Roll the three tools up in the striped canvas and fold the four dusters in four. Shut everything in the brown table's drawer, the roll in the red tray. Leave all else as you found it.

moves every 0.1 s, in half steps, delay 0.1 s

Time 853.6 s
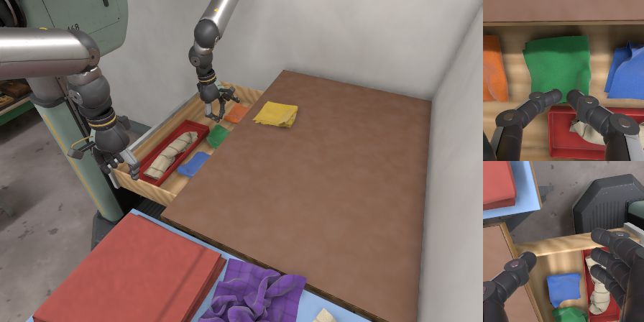C544 R419632378500600500416500554060t500461645i523538647m500538647r477538646e390531319 L474657466517599497446507416002t500512644i523399630m500492645r477398630e499549520

L498506501504510499500t500499500m500502500
L497508503503510497500t500501501m500497502
L495510505504510499500m500498501
L497510503504510499500
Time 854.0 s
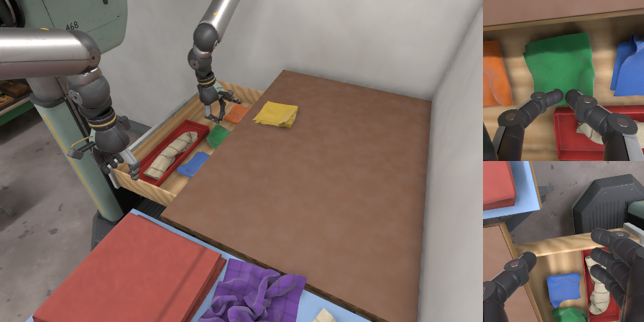C544 R419632378500600500416500554060t500461645i523538647m500538647r477538646e390530319 L473658467518598499440511421001t500511644i523398630m500492646r477397629e499549517

L497510503505512497500
L497510503505512497500
L496510501504510499500
L494510502504510499500
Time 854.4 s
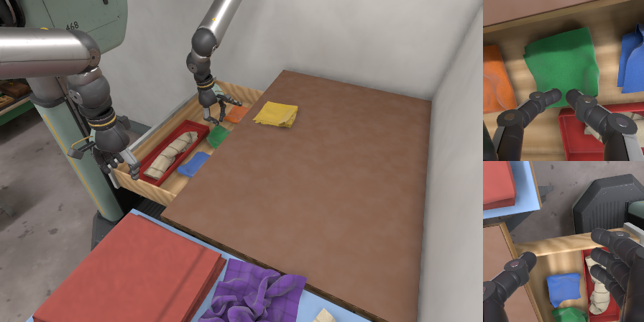C544 R419632378500600500416500554060t500461645i523538647m500538647r477538646e390530319 L473661467520598501433514427004t500512645i523398630m500491647r477397629e499551514

L495510503504510499500
L497512503503510497500
L497514503505510497500
L494514502506510498500
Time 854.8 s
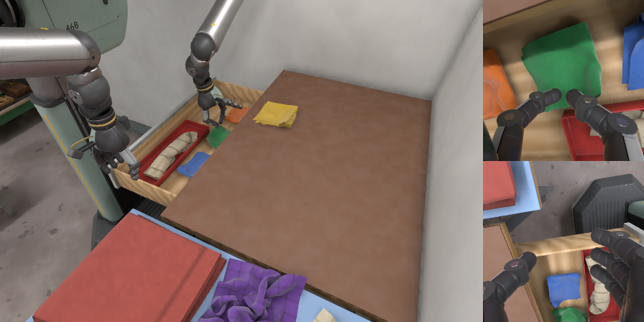C544 R419632378500600500416500554060t500461645i523538647m500538647r477538646e390530319 L472664468521598503428517433004t500512645i523398630m500490647r477397629e499553512

L496512501504510499500
L496512501503510497500
L494516502505508495500e502512468
L494522502507504494500e501520454
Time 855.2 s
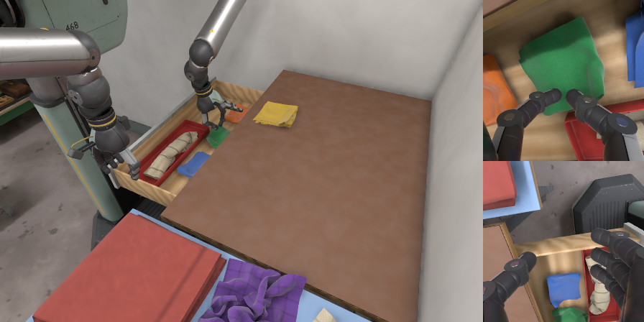C544 R419632378500600500416500554060t500461645i523538647m500538647r477538646e390530319 L472667468522597505423520439004t500512645i523398630m500490647r477397629e499555508

L496526499506500492500e496526452
L495528495506500490500
L493530496506500490500
L489530499506500492500
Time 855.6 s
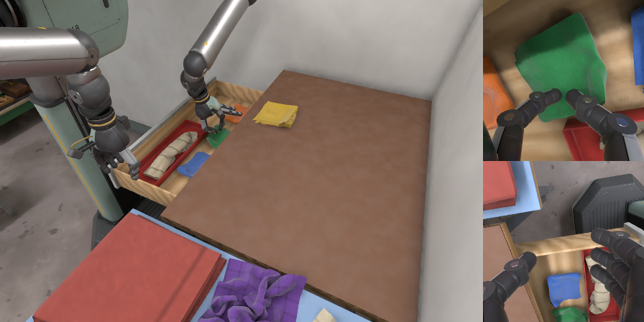C544 R419632378500600500416500554060t500461645i523538647m500538647r477538646e390531319 L471673467528596509424528442004t500512645i523398630m500490647r477397629e499560497

L488524495506500492500
L483520490505500495500
L476514486501500498500
L473510484
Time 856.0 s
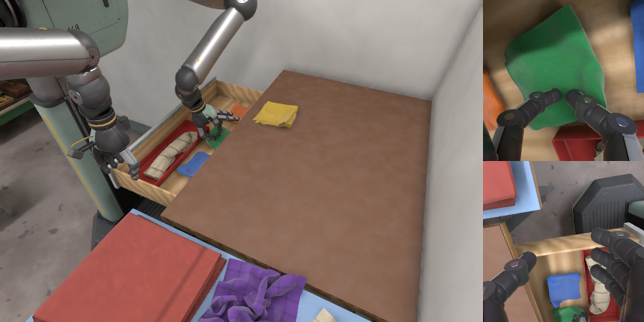C544 R419632378500600500416500554060t500461645i523538647m500538647r477538646e390531319 L469679466533594513425534443004t500512645i523398630m500490647r477397629e496568487

L473506482
L471506483
L471506483498500501500e488504462
L473506482497500503500e489492457
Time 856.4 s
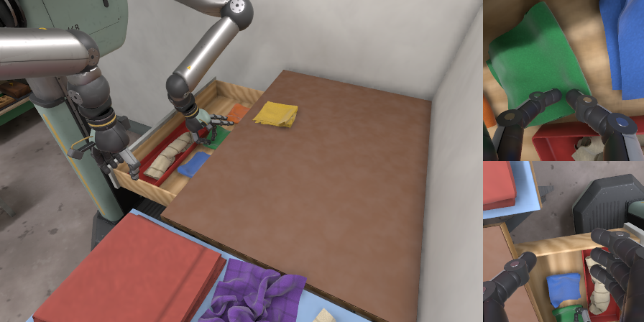C544 R419632378500600500416500554060t500461645i523538647m500538647r477538646e390531319 L463681462533594513425534443004t500512645i523398630m500490647r477397629e493572479

L475504484e490494468
L479502489499500502500e491502482
L482502492499500502500
hold
